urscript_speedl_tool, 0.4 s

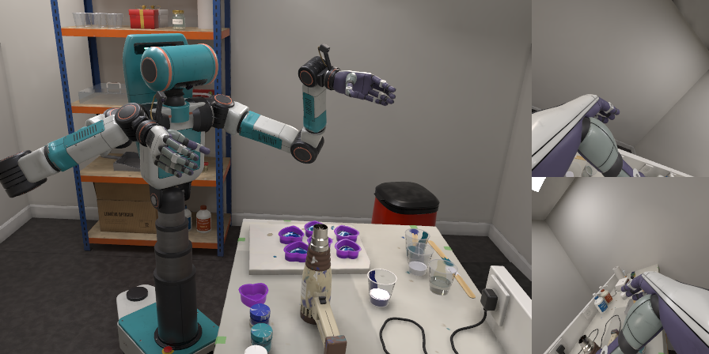R -142 315 967, 93 35 -11, -8 -12 -99, 93, tips 15 -10 122, 21 103 119, 4 105 123, -13 105 119, -28 101 98. L 284 208 1198, 18 24 -95, -98 3 -18, 93, tips 15 10 122, 21 -103 119, 4 -105 123, -13 -106 119, -28 -102 98. Camera 1505, 1 35 94, 100 -2 0

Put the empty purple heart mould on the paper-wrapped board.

speedl(in_tool([-0.176, -0.024, 0.139, 0.28, -0.45, -0.23]), a=5) # right
rq_move(0) # right
set_thumb([0.000, 0.000, 0.000]) # right
set_index([0.000, 0.000, 0.000]) # right
set_middle([0.000, 0.000, 0.000]) # right
set_ring([0.000, 0.000, 0.000]) # right
set_little([0.000, 0.000, 0.000]) # right
speedl(in_tool([-0.154, 0.001, 0.164, -0.09, -0.25, 0.01]), a=5) # left
rq_move(0) # left
set_thumb([0.000, 0.000, 0.000]) # left
set_index([0.000, 0.000, 0.000]) # left
set_middle([0.000, 0.000, 0.000]) # left
set_ring([0.000, 0.000, 0.000]) # left
set_little([0.000, 0.000, 0.000]) # left
